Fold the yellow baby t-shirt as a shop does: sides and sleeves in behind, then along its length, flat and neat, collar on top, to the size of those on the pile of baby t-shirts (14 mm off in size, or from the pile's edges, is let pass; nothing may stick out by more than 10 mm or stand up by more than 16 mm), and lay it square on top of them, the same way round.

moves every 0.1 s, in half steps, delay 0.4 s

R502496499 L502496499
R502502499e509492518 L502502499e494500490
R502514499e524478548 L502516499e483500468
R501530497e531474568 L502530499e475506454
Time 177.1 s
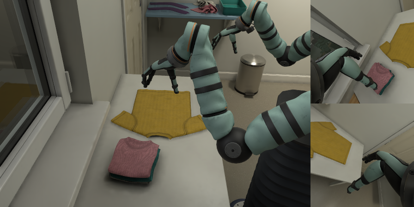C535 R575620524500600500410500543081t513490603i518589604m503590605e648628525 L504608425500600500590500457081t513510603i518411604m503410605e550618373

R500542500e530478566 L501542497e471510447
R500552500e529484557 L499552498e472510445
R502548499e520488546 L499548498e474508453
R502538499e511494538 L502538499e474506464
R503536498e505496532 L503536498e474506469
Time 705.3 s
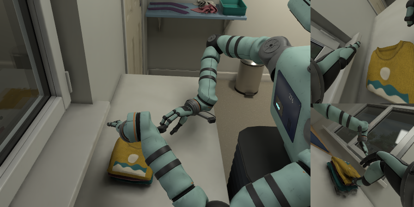C535 R512658433440567456446426460045t512510604i518568605m503568605e568615527 L474651409494599509552511415025t547413562i522380581m503371585e533637335

L491480522488530498500
L493482521488528498500
L493484519489528498500
L493484517490528500500
L495486517490526500500
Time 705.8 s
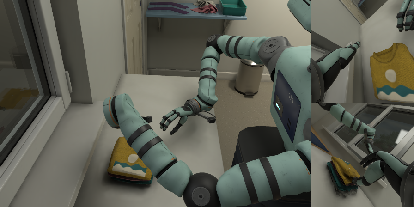C535 R512658433440567456446426460045t512510604i518568605m503568605e568615527 L471646416501600498522498402025t547413562i522380581m503371585e526624346

L497488517492524501500
L496488515492522501500
L496488513492520501500
L498490511494518501500
L498492511494516501500
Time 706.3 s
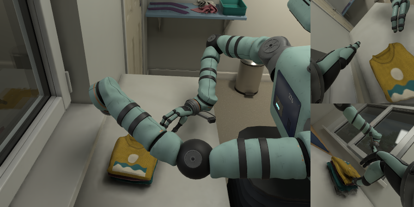C535 R512658433440567456446426460045t512510604i518568605m503568605e568615527 L469643420500599489499489401025t547413562i522380581m503371585e523612360

L501494508494512503500e521432567
L508494501496506503500e514464534
Le504490510
hold
hold
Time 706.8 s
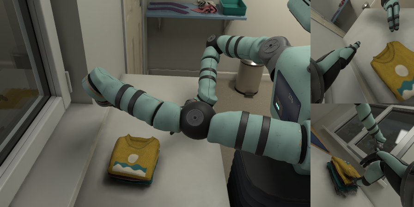C535 R512658433440567456446426460045t512510604i518568605m503568605e568615527 L467642424497599483483483403025t547413562i522380581m503371585e527595377

hold
hold
hold
hold
hold
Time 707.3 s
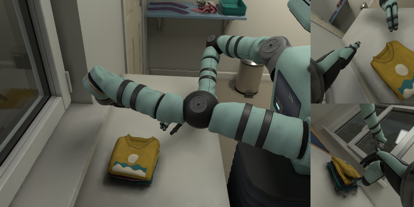C535 R511658433440567456446426460045t512510604i518568605m503568605e568615527 L467641424497599483482483403025t547413562i522380581m503371585e527594378

R498494498502502498500i500501500m500501500 L506496485e488522476
R494492499503502493500t500498500i500502500m500502500 L504496475e483538456
R491492497503502491500 L501496467e485534458
R489490498503502491500i500502500m500502500 L500496464e488524465
R488490500505502491500t500498500i500502500m500502500 L499494460
R488490500504504489500i500502500m500502500 L499492456
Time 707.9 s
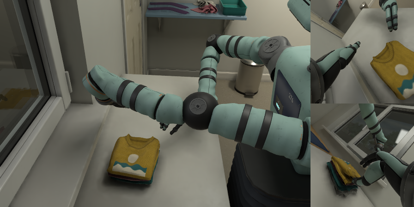C535 R511658434442569457444427460046t512510604i518568605m503569605e567614527 L467641422497598483482482403025t547413562i522380581m503371585e525598373

R488488500504504487500t500498500i500502500m500502500 L498492452
R486488498504504487500i500502500m500502500 L496494450
R484490499504506485500t500497500i500503500m500503500 L495494448
R482490499503506483500t500498500i500502500m500502500 L496492450
R480488499503506483500t500497500i500503500m500503500 L496494452
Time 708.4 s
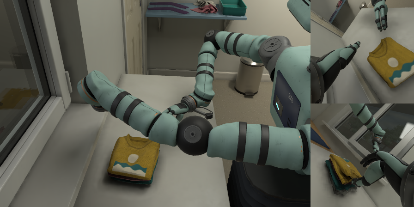C535 R507656434447575460437434460051t512508604i518571605m503571605e563608526 L465641413497599483482483403025t547413562i522380581m503371585e523604362

R480490499503508481500m500501500 L496494454
R480490499501508482500t500496500i500503500m500503500 L497494458
R478492500501508480500t500498500i500501500m500501500e474456478 L498494464
R475494498500508478500t500496500i500504500m500504500e461426460 L499494472
R475496496500510478500t500499500i500502500m500502500e451396439 L500496478
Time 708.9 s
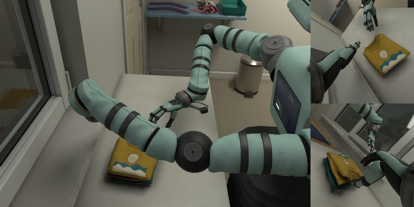C535 R502655434457583465426445461057t512505604i518574605m503575605e558599523 L463640400497599483482483403025t547413562i522380581m503371585e521607353

R473496498500512476500t500495500i500505500m500505500e449378413 L501496484
R471496497498512474500t500498500i500501500m500502500e456378394
R469494495495514472500t501495500i500505500m500505500e464392380
R468498493495518470500t501498500i500502500m500502500e472418381
R466498489495520468500t500495500i500505500m500505500e480444392
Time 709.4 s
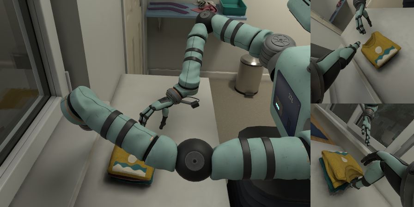C535 R496655434472590467413462468065t512501604i518578605m503578605e548577510 L462639392497599483482483403025t547413562i522380581m503371585e521607349

R465500485493522469500t500498500i500501500m500502500e483470408
R469504483489522471500t500495499i500504499m500505500e484490428
R471506483488520474500t500498500i500502500m500502500e485504448
R471508485490518477500t500496499i500504499m500504500e484516464
R473508486491516481500t500499500i499500500m500501500e484522476
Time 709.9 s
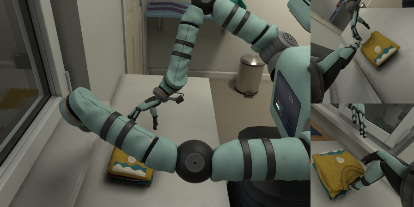C535 R487655432493593465402486484077t513494604i518584605m503584605e542557482 L462639391497599483482483403025t547413562i522380581m503371585e521607349

R476506490494514487500t500498500i500501500m501503500
R479508495496510490500i500503499
R479512497497508492500
R482518499499506494500
R484522501499504496500
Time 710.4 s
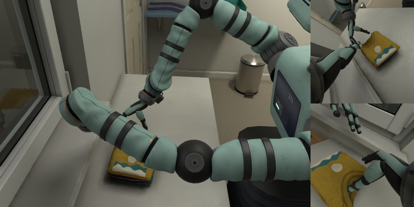C535 R479657428506590456400507501081t512491604i518585605m503588605e538560472 L461639391497599483482483403025t547413562i522380581m503371585e521607349

R486522500500504498500
R492522501
R498518500
R500516500
R500514500
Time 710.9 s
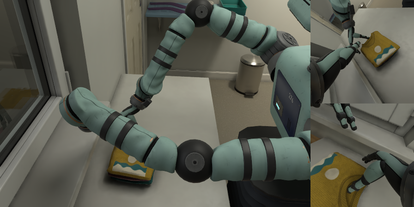C535 R473663427509588454401514507081t512490603i518588604m504590605e535567470 L461639391497598483482483403025t547413562i522380581m503371585e521607349

R502512500
R502512500
R502510500e496512490
R504508499e494514489
hold
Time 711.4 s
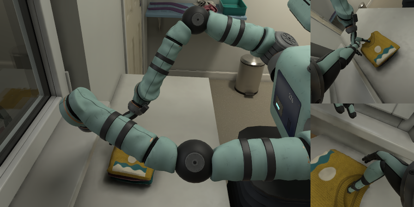C535 R472668427509588454401514508081t512490603i518589604m504590605e533571470 L461639391497599483482483403025t547413562i522380581m503371585e521607349

hold
hold
hold
hold
L504496501
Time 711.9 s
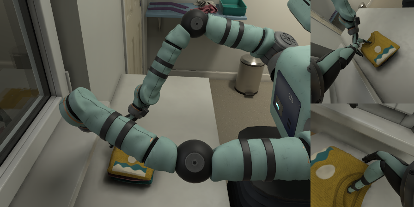C535 R472671427509588454401514508081t512490603i518589604m504590605e533572468 L461639391497599483482483403025t547413562i522380581m503371585e521607349

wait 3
R502498502500500502500
R500500502501500506500
R502502500501500506500
R504502499501500504500t500502501i500498501m500498500
R506498499501500504500e499506504
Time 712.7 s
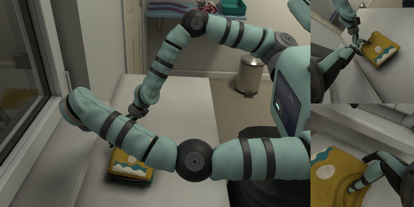C535 R472671427508588454401513508081t512490603i518589604m504590605e533572468 L461639392497599483482483403025t547413562i522380581m503371585e521606350

R506496499500500502500t500504501i500497501m500498500e499506506
R506496501t500503501
R508496501t500507502i500496501m500497500
R508498499t500503500i500497500m500496500
R506496499t500503500i500499500m500498500
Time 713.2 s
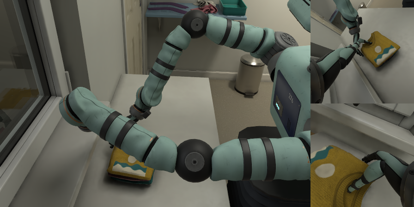C535 R472671427505589455401510508081t513491604i518587605m504588605e533572467 L461639392497599483482483403025t547413562i522380581m503371585e521606350

R506496499t500506501i500497500m500497500
R506496499t500511501i500493501m500495500
R506496499
R506496501t500508500
R506498501t500505500i500496500m500497500
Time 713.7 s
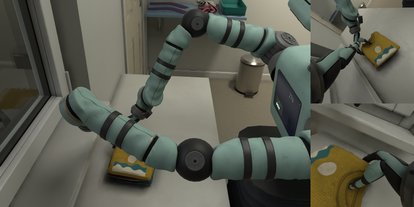C535 R473671427505589454401510508074t513497605i518583606m504584605e533571467 L461639392497599483482483403025t547413562i522380581m503371585e521606350

Rt500504500i500496500m500497500
R504498499t500504499m500496500
Ri500497499
Rt500501499i500499499m500497500
Ri500498499m500496500
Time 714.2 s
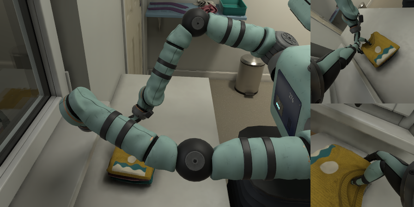C535 R474671427505589454401510508055t513509606i518574607m504578605e533571466 L461639392497599483482483403025t547413562i522380581m503371585e521606350

Rt500501500i500498500m500495500
Ri500497500m500495500
Rt500503500i500497500
Rm500497500
R502496500i500498500
R500496500t500499500i500501500m499500500
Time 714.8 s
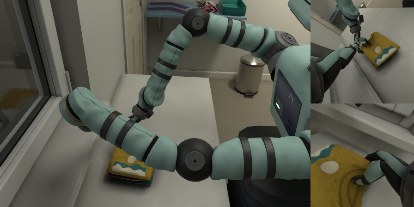C535 R474671427505589454401510508049t513510605i518570606m504573605e533571466 L461639392497599483482483403025t547413562i522380581m503371585e521606350

R498496500i500501500m499499500
R496498501t499491500i500507500m500505500
R496498501t500496500i500502500m501500500
R496496501t500493500i500506500m500505500
R496496501t500497500i500502500m500502500
R496494501t500492500i500508500m500508500
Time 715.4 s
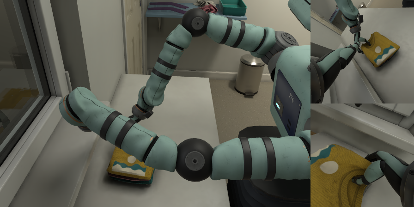C535 R473671427505589454401510508048t513510605i518570606m503571605e533571467 L461639392497599483482483403025t547413562i522380581m503371585e521606350

R496492501t500488499i500511499m500512500
R500488500t500486498i500512499m500514500
R502484502i500509498
R504478501t500495499
R505472503500500502500
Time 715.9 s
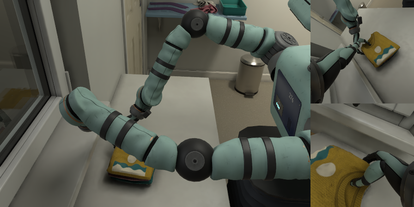C535 R472671428505589454401510508064t513501605i518578606m504578605e533572467 L461639392497599483482483403025t547413562i522380581m503371585e521606350

R509468505501498504500
R511464504501496504500i500503499
R513464508501496506500
R516464510499496508500e512478522
R513476506499496506500e508490523
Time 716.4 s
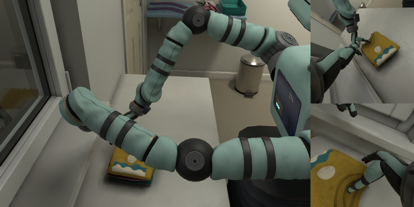C535 R472666428504589455401509508081t513489603i518586605m504590605e535567468 L461639392497599483482483403025t547413562i522380581m503371585e521606350

Re500504512
hold
hold
R497510496499504496500
R491522493501508492500
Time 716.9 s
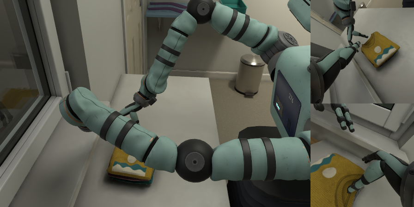C535 R475659430501589455400503504081t513489603i518588605m504590605e537562471 L462639392497599483482483403025t547413562i522380581m503371585e521607349

R489530496501510492500
R493532497499510496500e484536490
R496528501e489532498
R498524502498504500500e489530498
R502520502498504500500e492526499
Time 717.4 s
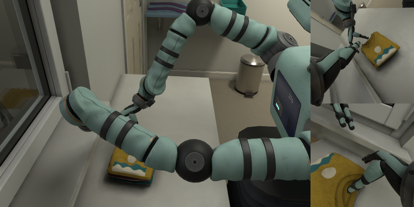C535 R473663429503589455401508509081t513489603i518588605m504590605e535565469 L461639392497598483482483403025t547413562i522380581m503371585e521607350

R502516502500504500500e494520501
R502510502e494518501
R504506501500500502500i500499500e496512499
R504498499499500504500t500505501i500496501m500498500e498506502
R508496499t500502501i500498501
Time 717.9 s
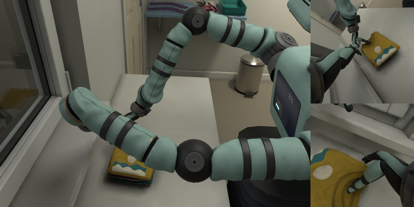C535 R472670429502588453401509513081t513489603i518588605m504590605e533571468 L461639392497598483482483403025t547413562i522380581m503371585e521606350

R510494500501500504500t500504501i500499500m500497500
R512496500501500504500i500502499
R512496498499498504500t500504501i500503499m499500500
R510496498t500508501i500502499m500499500
R510496500500500502500t500511502i500499500m500497500
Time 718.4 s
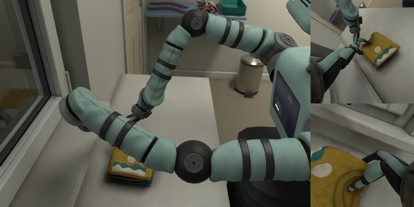C535 R473671429499588453401506514080t513492604i518583606m504588605e533571468 L461639392497598483482483403025t547413562i522380581m503371585e521607349

R510496500501500504500t500511501i500497500e499504508
R512496498m500497500e500504510
R510496498499500504500t500505500
R510496498t500504500i500501500m500498501
R508496499500500502500i500501499m500498500
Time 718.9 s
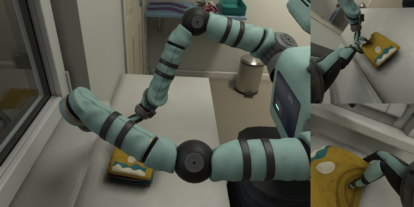C535 R475671429497588453401504513068t513502606i517579607m503585605e533571469 L461639392497599483482483403025t547413562i522380581m503371585e521607349

R506498499m500498500
R504498499t500502500
Rt500503499i500499499m500498500
hold
Rt500503499i500498500m500497500
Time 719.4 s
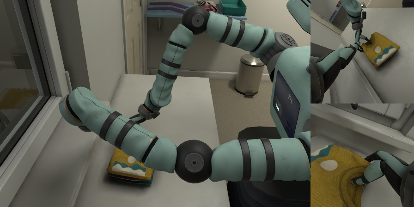C535 R476671429495588453401501513058t513508606i517576607m503582606e534570469 L461639392497598483482483403025t547413562i522380581m503371585e521607349

Rt499503499i500496499m500495499
Rt499501500i500497500m500496500
R498498500500500498500t499496500i500501499m500499500
R494498501499500496500t500493500m500499500
R490498502499500496500t500486499i500509499m500505500
R490498502501500496500t500493500i500503500m500501500
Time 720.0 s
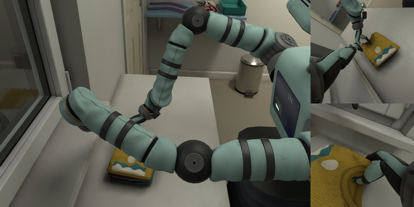C535 R477671429495588453401501513049t513513605i517572606m503577605e534570469 L461639392497599483482483403025t547413562i522380581m503371585e521607349

R492498501501500496500t500490500i500506500m500505500
R492498501499502496500t500496500i500502500m500502500
R492496501t500492499i500507500m500507500
R494492501500500498500t500491498i500508499m500509500
R498486502i500507499
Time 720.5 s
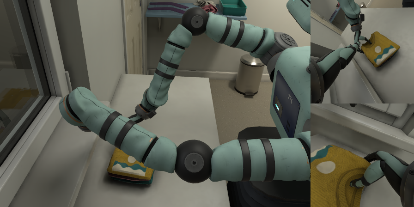C535 R474671429499588453401506513068t513499605i517580606m503580605e533571469 L461639392497599483482483403025t547413562i522380581m503371585e521607349

R500480502
R504474499502496500500
R506468499504494501500
R506464501503494504500
R509464505501492504500
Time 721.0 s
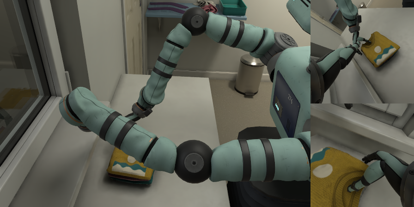C535 R472669430500588453401507513081t513490603i517588605m503589605e534570470 L461639392497599483482483403025t547413562i522380581m503371585e521607349

R511464508501490504500e509482519
R514470510501492504500
R511482506500496502500
R506492501500498500500
R502496500
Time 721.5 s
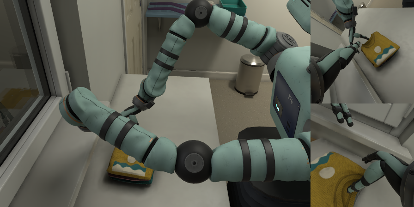C535 R474661431501589455400505507081t513489603i517588605m503589605e536563472 L461639392497599483482483403025t547413562i522380581m503371585e521607349

hold
hold
hold
hold
hold
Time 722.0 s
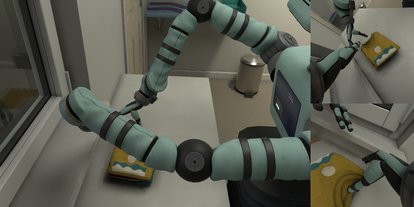C535 R475659431501589455400504504081t513489603i517588605m503589605e537562473 L461639392497599483482483403025t547413562i522380581m503371585e521607350

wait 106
R496508503496504499500
R493520505491510497500
R493526505489512498500e486534500
R497530505489512498500e486536502
R499530504489514498500
R501528504488514500500
R503522504490512502500
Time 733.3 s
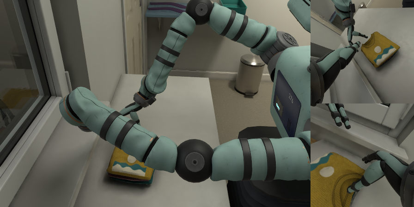C535 R473663432500587450401506510081t513489603i517588605m503589605e536566474 L461639392497598483482483403025t547413562i522380581m503371585e521607350

R505516503494510501500
R504510501498506500500
R504506499500502502500t500502501i500499500m500498500
R506502497
R508498499500500502500t500504501i500498500m500498500
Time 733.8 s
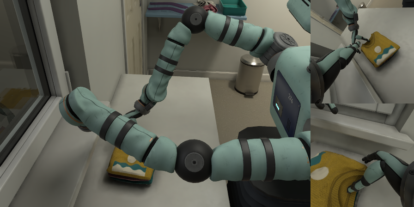C535 R473670433495582443402508520081t513489603i517588605m503589605e534573476 L461639392497598483482483403025t547413562i522380581m503371585e521607349

R508496499t500507502
R508494499500500502500t500510502i500499500m500499500
R508494499t500502500i501501499m500496500
R510496498500500502500t500502500i500504499m500499500
R510496498501500504500t500505501i500501500m500498501
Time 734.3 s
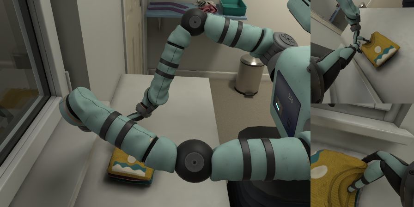C535 R474671433493582443403507522080t513492604i517583606m503587605e533573475 L461639392497599483482483403025t547413562i522380581m503371585e521607349

R508496497t500511501i500498500m500497500
R508496497
R510496498500500502500
R510496498t500504500i500498500m500497500e498506502
R508496499t500503499i500497500m500497500e499506506
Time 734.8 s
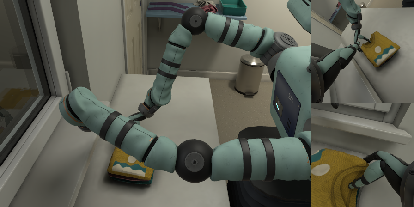C535 R475671433491582443402504522071t513500606i517582606m503585606e533572474 L461639392497599483482483403025t547413562i522380581m503371585e521607350

R508498499500500502500t500503499m500497500e498506502
R508498499t499503499i500497499m500497500e498506502
Rt499505499i500496499m500495500e499506504
Rt500505499i500495499m500494500
Rt500504499i500496499m500494499
